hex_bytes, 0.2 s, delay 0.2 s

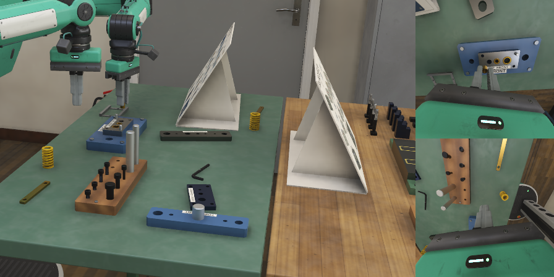R -285 398 1340, 0 100 0, -99 0 -11, 0. L -219 483 1639, 0 100 0, -40 0 -92, 13. Base. Camera 582, 2 34 94, 100 -5 0

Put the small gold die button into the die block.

7FC7FE7FF800800800FFF800804863800800800FFF800800800
